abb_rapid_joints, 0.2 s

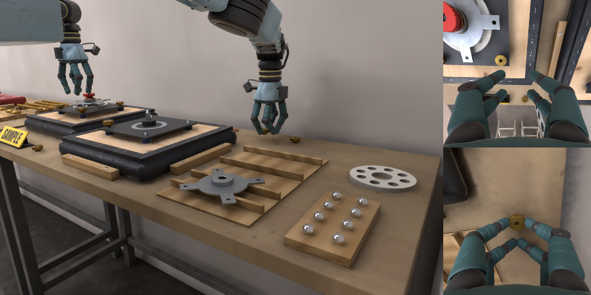R joints 65 30 -76 55 71 -78 33, 585 -254 34, 0 0 -100, 99 -15 1, 19, tips 19 -18 130, 19 17 131, -19 6 127, -19 -7 127. L joints 65 81 -76 135 -101 85 -36, 340 275 149, 0 0 -100, 0 -100 0, 36, tips 18 26 131, 19 -26 131, -19 -26 131, -19 26 131. Torso joints 738. Base. Camera -182 -669 255, 76 58 -30, 60 -80 -3
T_ROB_R: MoveAbsJ [64.7,30.1,-75.7,54.9,71.2,-78.1,32.7], vmax, fine, tool0;
T_ROB_R: g_MoveTo 18.8;
T_ROB_R: Set_thumb [18.9,-17.5,130.1];
T_ROB_R: Set_index [18.6,17.5,130.5];
T_ROB_R: Set_middle [-18.6,6.4,126.5];
T_ROB_R: Set_ring [-18.6,-6.5,126.5];
T_ROB_L: MoveAbsJ [64.6,80.7,-76.0,135.0,-100.8,85.3,-35.8], vmax, fine, tool0;
T_ROB_L: g_MoveTo 35.6;
T_ROB_L: Set_thumb [18.5,25.8,131.2];
T_ROB_L: Set_index [18.6,-26.0,131.2];
T_ROB_L: Set_middle [-18.6,-25.6,131.1];
T_ROB_L: Set_ring [-18.6,25.8,131.1];
Set_torso [738.2];
Set_base [0.0,0.0,0.0];

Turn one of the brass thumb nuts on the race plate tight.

T_ROB_R: MoveAbsJ [66.8,36.6,-78.0,73.3,72.5,-82.1,30.3], vmax, fine, tool0;
T_ROB_R: g_MoveTo 3.8;
T_ROB_R: Set_thumb [18.9,-8.7,126.9];
T_ROB_R: Set_index [18.6,2.7,125.1];
T_ROB_R: Set_middle [-18.6,3.2,124.9];
T_ROB_R: Set_ring [-18.6,-3.3,124.9];
T_ROB_L: MoveAbsJ [64.2,70.7,-76.8,139.3,-103.9,89.2,-22.3], vmax, fine, tool0;
T_ROB_L: Set_index [18.6,-25.6,131.1];
T_ROB_L: Set_middle [-18.6,-25.9,131.4];
T_ROB_L: Set_ring [-18.6,25.4,130.5];
Set_base [0.0,-0.1,0.0];
